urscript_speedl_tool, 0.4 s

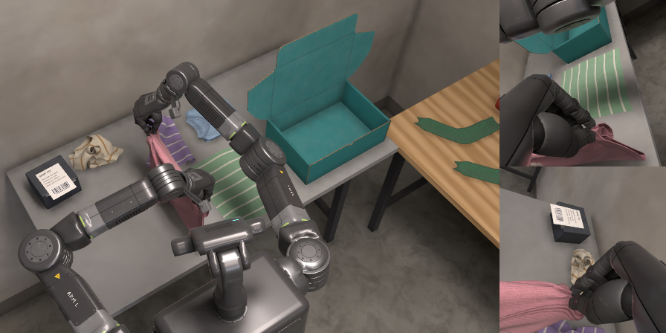R -242 1315 1108, 0 100 1, -100 0 -4, 0, tips 16 38 125, 22 52 126, 4 51 126, -12 47 121, -28 49 109. L -81 1315 864, 0 100 1, -60 1 -80, 0, tips 15 -39 125, 22 -52 126, 3 -50 127, -12 -48 122, -27 -49 109. Base. Camera 1560, 3 80 60, 100 -3 0

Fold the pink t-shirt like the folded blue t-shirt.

speedl(in_tool([0.058, 0.087, 0.070, 0.00, 0.00, 0.00]), a=5) # right
rq_move(255) # right
set_thumb([0.000, 0.000, 0.000]) # right
set_index([0.000, 0.000, 0.000]) # right
set_middle([0.000, 0.000, 0.000]) # right
set_ring([0.000, 0.000, 0.000]) # right
set_little([0.000, 0.000, 0.000]) # right
speedl(in_tool([-0.028, 0.094, 0.069, 0.00, 0.00, 0.00]), a=5) # left
rq_move(255) # left
set_thumb([0.000, 0.000, 0.000]) # left
set_index([0.000, 0.000, 0.000]) # left
set_middle([0.000, 0.000, 0.000]) # left
set_ring([0.000, 0.000, 0.000]) # left
set_little([0.000, 0.000, 0.000]) # left
set_base([0.000, 0.000, 0.000])
